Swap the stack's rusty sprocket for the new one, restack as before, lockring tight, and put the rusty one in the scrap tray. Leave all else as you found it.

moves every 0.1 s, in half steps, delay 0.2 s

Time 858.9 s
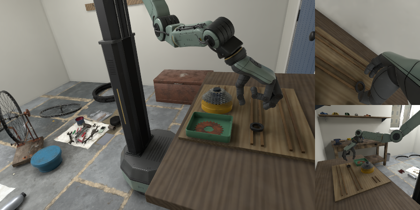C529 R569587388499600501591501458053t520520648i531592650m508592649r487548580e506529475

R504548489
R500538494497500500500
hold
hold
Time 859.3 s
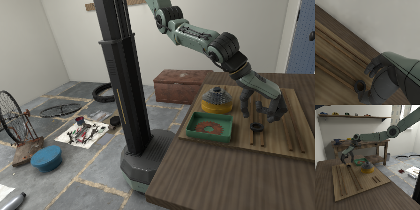C529 R571597384500600501592501460053t520520648i531592650m508592649r487548580e508521468

hold
hold
hold
R500514503t500502500i500498500m500498500
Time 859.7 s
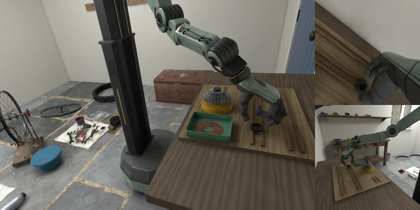C529 R571599384500600500592500460053t520520648i531592650m508592649r487548580e509520467

R500524503t500503500i500499500m500499500
R501526502t500509499i500497500m500497499r500500498
R500522500t500500501i500501500m500501500r500501500
R500514500t500505500i500497500m500497500r500500499
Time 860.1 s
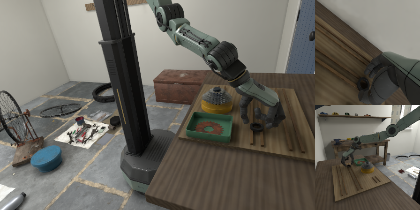C529 R571602384500600500592500460050t520522648i531591650m508591649r487548580e509519467

Rt500497501i500500501m500500501r500500501
Rt500498500
Ri500501500
Rt500502500i500497500m500498500
